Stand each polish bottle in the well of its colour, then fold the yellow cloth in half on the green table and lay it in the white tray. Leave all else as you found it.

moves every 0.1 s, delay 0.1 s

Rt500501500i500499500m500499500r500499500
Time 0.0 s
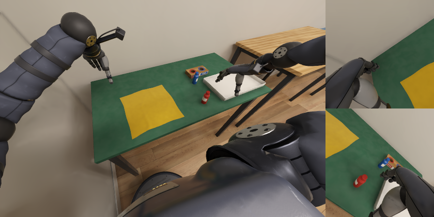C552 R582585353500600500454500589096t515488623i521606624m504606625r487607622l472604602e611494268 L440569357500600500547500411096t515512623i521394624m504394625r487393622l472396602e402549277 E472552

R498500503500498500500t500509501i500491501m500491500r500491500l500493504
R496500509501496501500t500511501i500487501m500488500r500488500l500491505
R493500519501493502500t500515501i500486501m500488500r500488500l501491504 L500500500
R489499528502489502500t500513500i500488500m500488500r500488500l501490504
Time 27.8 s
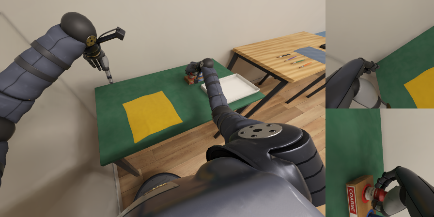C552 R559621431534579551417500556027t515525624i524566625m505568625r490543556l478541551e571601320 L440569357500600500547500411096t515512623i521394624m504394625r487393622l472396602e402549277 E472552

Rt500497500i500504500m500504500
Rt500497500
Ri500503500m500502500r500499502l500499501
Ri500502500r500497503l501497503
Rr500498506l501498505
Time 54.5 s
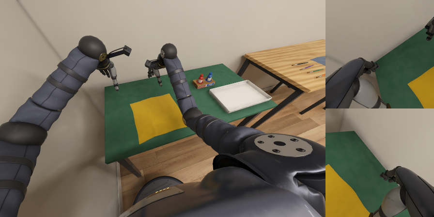C551 R494599391501600500440501580096t515488623i521604625m504606626r487606622l472604602e539599319 L446581365500600500534500406096t515512623i521394624m504394625r487393622l472396602e407565285 E478551

hold
hold
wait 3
B500500499
B500500495
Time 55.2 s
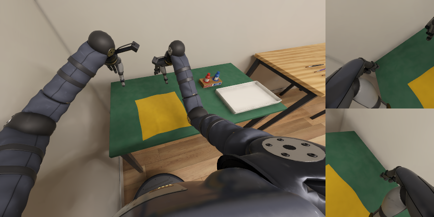C552 R500598391501600499443501582096t515488623i521604625m504606626r487606622l472604602e542599317 L450580367500600500531500405096t515512623i521394624m504394625r487393622l472396602e409565288 E480552

B500500489
B500500482
B500500476
R502500500 L502500500500501500500 B500500470
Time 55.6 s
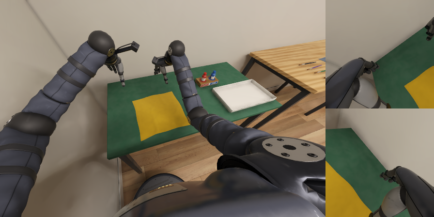C552 R500598391501600500443501582096t515488623i521604625m504606626r487606622l472604602e541599318 L450580367500600500531500405096t515512623i521394624m504394625r487393622l472396602e408565287 E480552

B500500464
B500500459
B500500454
B500500449
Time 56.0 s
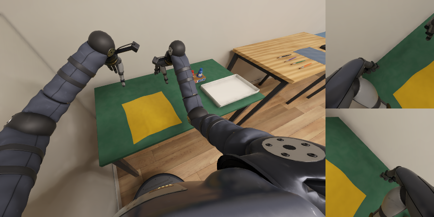C552 R500598391501600500443501582096t515488623i521604625m504606626r487606622l472604602e540599318 L451580367500600500530500405096t515512623i521394624m504394625r487393622l472396602e408565286 E480552

L501499500 B500500444
R501500500 B500500440
B500500436
B500500432
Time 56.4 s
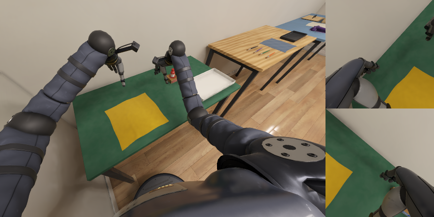C552 R500598392501600499443501582096t515488623i521604625m504606626r487606622l472604602e539599318 L451580367500600500530500405096t515512623i521394624m504394625r487393622l472396602e407565286 E480552

L501500500 B500500428
R501499499 B500500425
B500500423
B500500421
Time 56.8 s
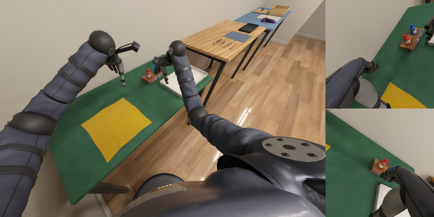C552 R500598391501600499443501582096t515488623i521604625m504606626r487606622l472604602e539599318 L451580367500600500530500405096t515512623i521394624m504394625r487393622l472396602e407565285 E480552

B500500419
B500500417
B500500416
B500500416
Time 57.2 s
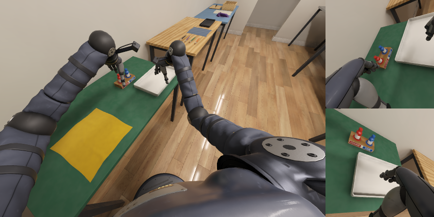C552 R500598391501600499443501582096t515488623i521604625m504606626r487606622l472604602e539599319 L451580367500600500530500405096t515512623i521394624m504394625r487393622l472396602e407565285 E480552

B500500416
B500500417
B500500418
B500500419
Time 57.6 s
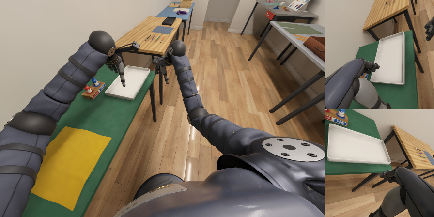C552 R500598391501600499443501582096t515488623i521604625m504606626r487606622l472604602e539599318 L451580367500600500530500405096t515512623i521394624m504394625r487393622l472396602e407565285 E480552

B500500421
B500500424
B500500427
B500500430
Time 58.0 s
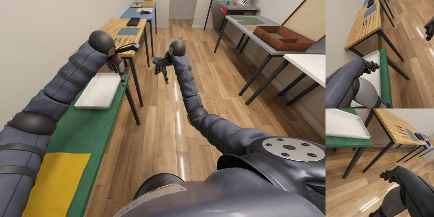C552 R500598391501600499443501582096t515488623i521604625m504606626r487606622l472604602e539599318 L451580367500600500530500405096t515512623i521394624m504394625r487393622l472396602e407565285 E480552

B500500433
B500500437
B500500442
R499500500 B500500446
